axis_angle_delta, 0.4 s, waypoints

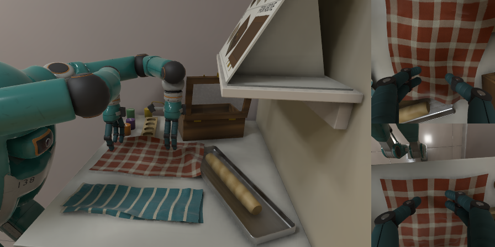R 272 226 865, 0 0 -100, -6 100 0, 46, tips 0 -32 145, 12 31 147, -12 31 147. L 482 229 887, 0 -2 -100, -6 100 -2, 46, tips 0 32 145, 12 -31 147, -12 -31 146. Base. Camera 648 -545 1269, -15 92 -37, 99 16 2

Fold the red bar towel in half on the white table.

right position: -0.5 -0.1 -3.0; rotation: -0.72 -0.28 0.64 0.9; gripper: 4.6; thumb: 0.0 0.0 0.0; index: 0.0 0.0 0.0; middle: 0.0 0.1 -0.1
left position: 0.1 0.0 0.1; rotation: -0.95 -0.30 0.06 0.4; gripper: 4.6; thumb: 0.0 0.0 0.0; index: 0.0 0.0 0.0; middle: 0.0 0.0 0.0
base: 0.0 0.0 0.0
